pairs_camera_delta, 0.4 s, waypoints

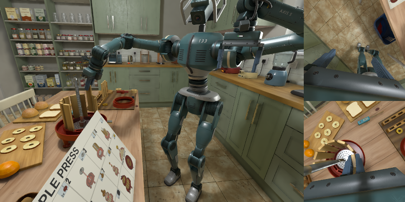R -356 -75 815, -47 78 42, 25 -34 91, 10. L 319 -130 557, -2 93 35, -72 -26 64, 110. Base. Camera 490, 2 -93 -35

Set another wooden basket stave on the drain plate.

R: position x=-1 y=+7 z=+2 rotation rx=-0.1 ry=+0.0 rz=+0.0 grip=-10 | L: position x=+0 y=+0 z=+0
